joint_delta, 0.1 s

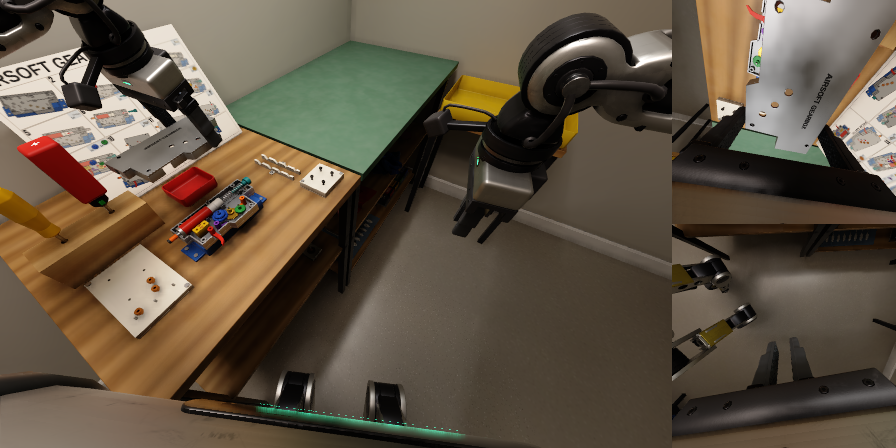R joints 98 48 -91 122 -83 91 -1, 360 -160 152, 0 0 -100, 96 -27 0, 18. L joints 90 64 -75 102 -92 90 16, 481 308 203, 25 -9 -97, 36 93 1, 98. Torso joints 371. Base. Head 6 52. Camera 115 8 437, 61 6 -79, 11 -99 0

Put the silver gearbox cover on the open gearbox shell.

L429512478563463422517490 B500500500
